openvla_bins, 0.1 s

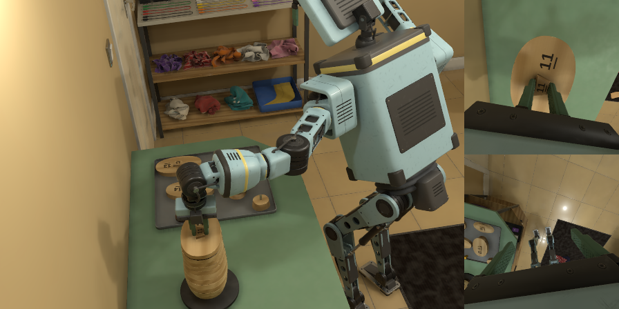R 307 -562 2208, 8 79 61, 79 -42 44, 110. L -93 221 1558, 7 74 66, 100 -9 -1, 25. Base. Camera 1395, -8 -79 -61

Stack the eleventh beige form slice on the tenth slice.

128 128 128 128 128 128 255 128 128 128 128 128 128 1 128 128 128
